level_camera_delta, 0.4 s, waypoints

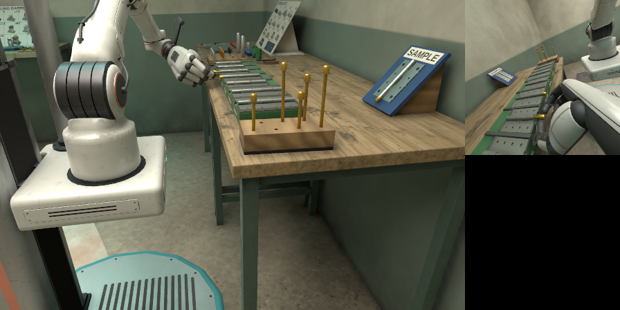R -63 265 1235, 85 53 7, 8 0 -100, 6, tips 24 47 154, 25 87 157, 9 63 98, -14 57 86, -31 56 78. Base. Camera 1118, -1 43 90, 100 2 0

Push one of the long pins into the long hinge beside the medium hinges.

R476500513500500500506t500496501i499504500m500500504r500500507l500500504 B500500500
